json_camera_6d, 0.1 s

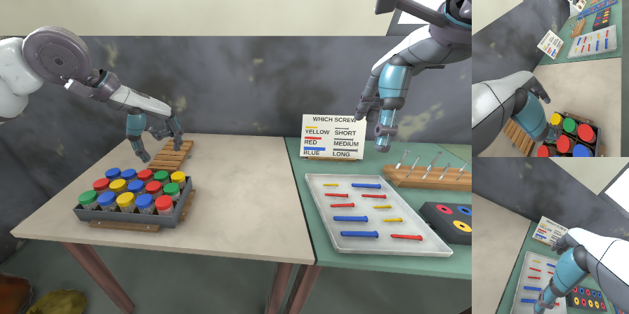R 269 -62 368, 0 84 55, 32 -52 79, 119, tips 21 -14 152, 30 130 154, 6 130 155. L -194 -19 488, 0 84 55, -77 35 -53, 39, tips 21 -17 153, 22 -99 155, 9 -54 93. Camera 456, 0 -84 -55
{"right": {"position": [0.269, -0.062, 0.368], "rotation": [-0.947, -0.177, 0.269, 0.322, -0.520, 0.791], "gripper": 0.119, "thumb": [0.021, -0.014, 0.152], "index": [0.030, 0.130, 0.154], "middle": [0.006, 0.130, 0.155]}, "left": {"position": [-0.194, -0.019, 0.488], "rotation": [0.637, 0.419, -0.646, -0.770, 0.349, -0.534], "gripper": 0.039, "thumb": [0.021, -0.017, 0.153], "index": [0.022, -0.099, 0.155], "middle": [0.009, -0.054, 0.093]}}

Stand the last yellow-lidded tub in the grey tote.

{"done": true}
